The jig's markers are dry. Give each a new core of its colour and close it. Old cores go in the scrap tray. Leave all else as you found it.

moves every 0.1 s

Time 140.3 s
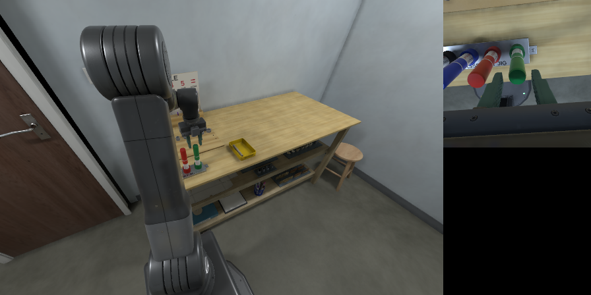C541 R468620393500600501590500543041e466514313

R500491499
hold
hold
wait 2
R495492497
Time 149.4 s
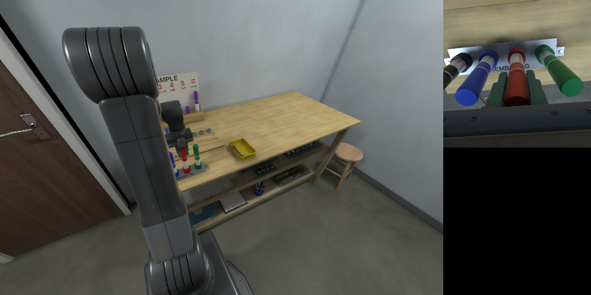C541 R454630386501600501590499543026e460514313

hold
hold
hold
hold
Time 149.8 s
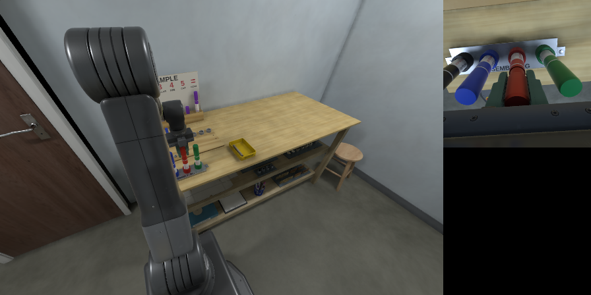C541 R454630386500600500590500543026e460514313

hold
hold
R500507499
R500514499
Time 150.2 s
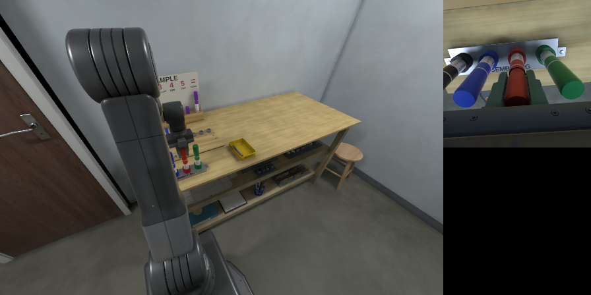C541 R454632386500600500590500543026e460515314

R500514499
R500511499
R500510499
R500511498
